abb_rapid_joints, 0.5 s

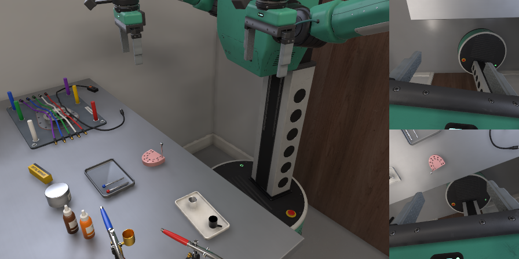R joints 110 6 -93 79 -70 93 -106, 572 81 330, 0 0 -100, 0 -100 0, 110. L joints 12 112 12 126 122 -96 37, 361 411 373, 0 0 -100, 0 -100 0, 110. Torso joints 620. Camera 813 944 620, -39 -75 -53, -89 46 0
T_ROB_R: MoveAbsJ [109.9,5.8,-92.9,79.5,-70.5,92.7,-106.3], vmax, fine, tool0;
T_ROB_R: g_MoveTo 110.0;
T_ROB_L: MoveAbsJ [12.4,112.4,11.5,126.1,122.1,-95.5,37.5], vmax, fine, tool0;
T_ROB_L: g_MoveTo 110.0;
Set_torso [619.9];

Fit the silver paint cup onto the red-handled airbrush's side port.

T_ROB_R: MoveAbsJ [109.9,5.7,-92.9,79.2,-70.4,92.8,-106.5], vmax, fine, tool0;
T_ROB_L: MoveAbsJ [6.3,111.2,13.8,125.5,118.9,-93.4,26.1], vmax, fine, tool0;
T_ROB_L: g_MoveTo 99.0;
